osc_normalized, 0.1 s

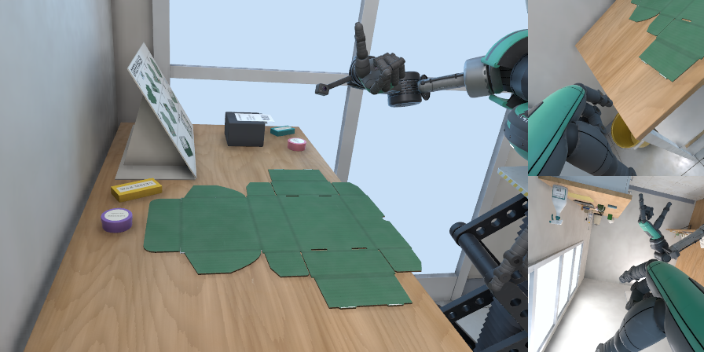R 499 97 360, 29 65 71, -37 76 -54, 72, tips 15 -12 123, 15 105 124, 6 44 74, -10 40 66, -21 39 60. L 316 444 134, 0 0 -100, -100 0 0, 72, tips 15 12 123, 15 -105 124, 6 -44 74, -10 -40 66, -21 -39 60. Base. Camera 687 891 454, -2 -91 -41, -100 -2 8

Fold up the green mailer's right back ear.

[0.156, -0.144, -0.045, 0.126, 0.301, -0.075, -0.50, 0.000, 0.000, 0.000, 0.000, 0.000, 0.000, 0.000, 0.000, 0.000, 0.000, 0.000, 0.000, 0.000, 0.000, 0.000, 0.000, 0.000, 0.000, 0.000, 0.000, 0.000, -0.50, 0.000, 0.000, 0.000, 0.000, 0.000, 0.000, 0.000, 0.000, 0.000, 0.000, 0.000, 0.000, 0.000, 0.000, 0.000, 0.000, 0.000, 0.000]
